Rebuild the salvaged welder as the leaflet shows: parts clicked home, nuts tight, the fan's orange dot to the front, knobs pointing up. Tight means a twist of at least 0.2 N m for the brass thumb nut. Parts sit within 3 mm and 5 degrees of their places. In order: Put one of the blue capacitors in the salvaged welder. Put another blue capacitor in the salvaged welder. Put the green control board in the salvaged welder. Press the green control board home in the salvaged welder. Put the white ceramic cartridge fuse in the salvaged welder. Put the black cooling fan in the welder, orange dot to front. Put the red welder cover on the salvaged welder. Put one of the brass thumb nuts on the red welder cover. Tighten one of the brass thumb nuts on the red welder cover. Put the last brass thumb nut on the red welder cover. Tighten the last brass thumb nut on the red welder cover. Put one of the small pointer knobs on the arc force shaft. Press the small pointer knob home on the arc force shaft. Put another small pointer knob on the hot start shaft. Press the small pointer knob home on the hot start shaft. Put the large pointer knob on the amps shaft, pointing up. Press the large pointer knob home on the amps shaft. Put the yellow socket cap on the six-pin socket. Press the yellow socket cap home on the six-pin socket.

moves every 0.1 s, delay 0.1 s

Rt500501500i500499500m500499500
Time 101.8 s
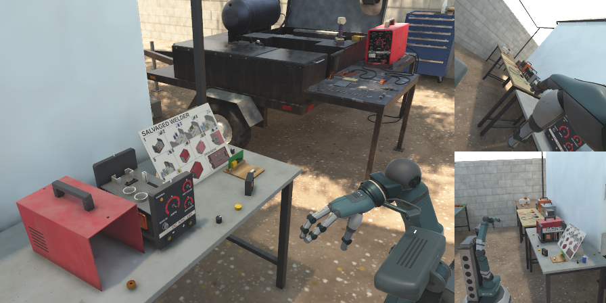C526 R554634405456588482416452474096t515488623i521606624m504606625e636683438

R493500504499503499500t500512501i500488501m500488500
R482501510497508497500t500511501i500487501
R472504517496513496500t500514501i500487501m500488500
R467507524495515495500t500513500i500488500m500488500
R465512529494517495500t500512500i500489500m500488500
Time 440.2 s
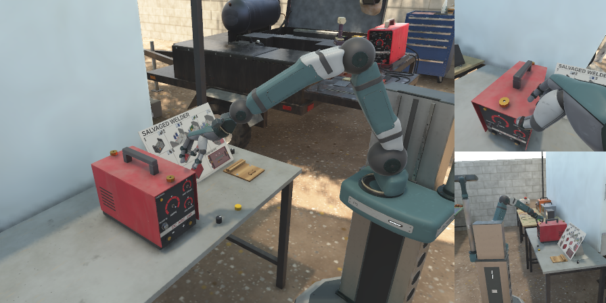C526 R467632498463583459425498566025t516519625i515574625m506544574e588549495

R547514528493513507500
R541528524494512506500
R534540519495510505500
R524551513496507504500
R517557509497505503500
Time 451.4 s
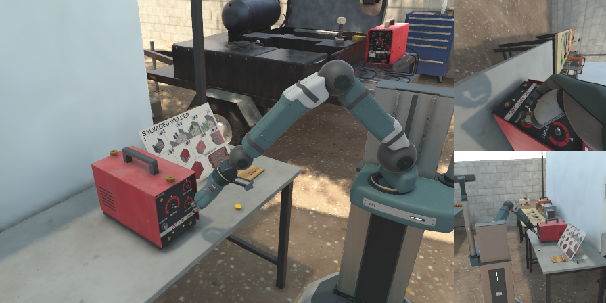C526 R472669490458575551439519423007t516531624i516562625m506545562e575564492

hold
R500500500501499501500
R498500500503497501500
R497500501505495502500
R496501502
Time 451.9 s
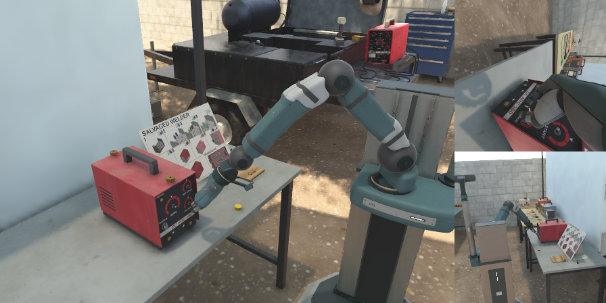C526 R471669490456574552441520422007t516531624i516562625m506545562e575564492

R496500503
R495500503
R495500503500501500500
R496500503
R495500504
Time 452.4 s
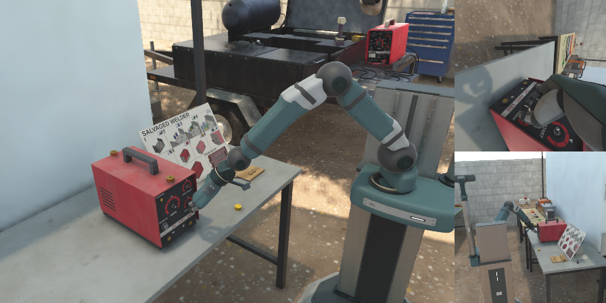C526 R469669491454571553442521421007t517531624i516562625m506545562e573565492

R495500503
R496500503500501500500
R496501503
R495501504
R500500500
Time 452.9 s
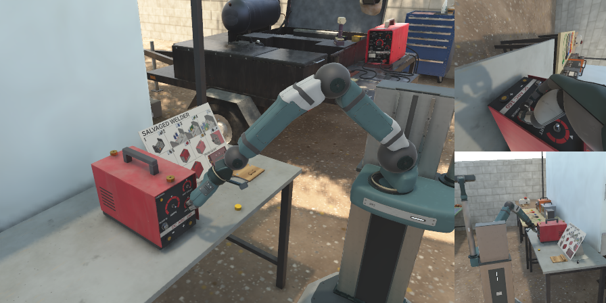C526 R467669493455571553441521422007t517531624i516562625m506545562e572566493

hold
hold
hold
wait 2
R499501500500500499500t498514496
R499500500500500497500
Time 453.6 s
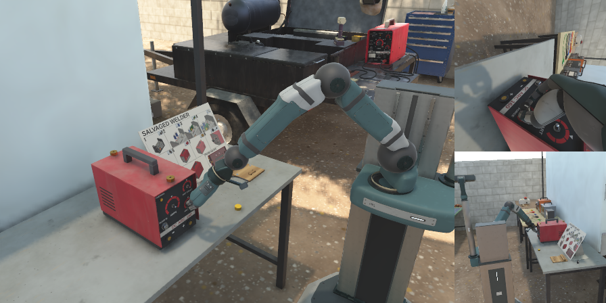C526 R467669493455571553441521422007t517531624i516562625m506545562e572566493

R499500500500501496500
R499500500499501497500t500510497i501490497
Rt500504499i500497499
R500500500500500499500t500499500i500501500
Rt500497500i500503500
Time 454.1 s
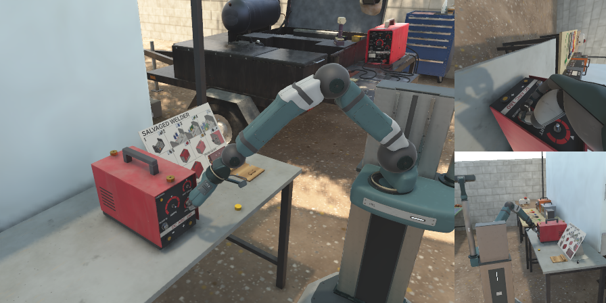C526 R467669493459574553442523422008t516531624i516563625m506545562e572566493

Rt500495500i500505500
Rt500493500i500507500m500499505
Rt499495500m500499506
Ri499503500m500500506
Rm500500506
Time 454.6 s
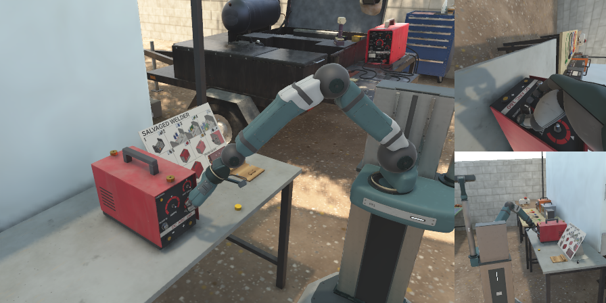C526 R467669493459574553442524422019t516524624i516570625m506544567e572566493

Rm500500506
Rm500500502
Rm500500502
Rm500500502
R503500498500499500500m500500502
R506500495501498500500
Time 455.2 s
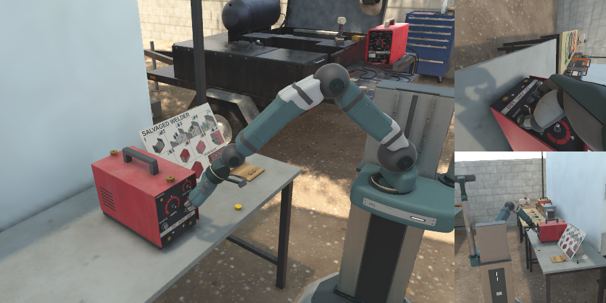C526 R468669493459574553442524422019t515523624i515571625m506543573e572566493

R508500494503495501500
R509501494506492502500
R508501495508490502500
R507501496509489503500
R505501498508490503500
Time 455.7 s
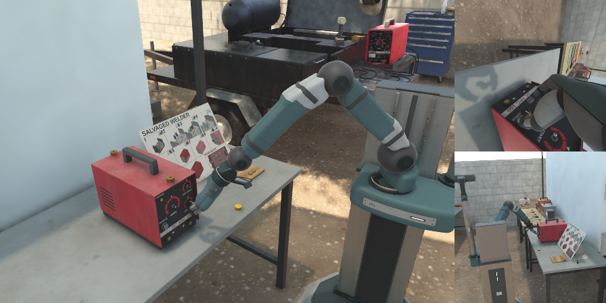C526 R471669490451569554450529418019t515523624i515571625m506544574e574564492

R504501499508491502500
R504501498508491502500
R504501498508491503500
R504501498509491503500
R504501499509490503500
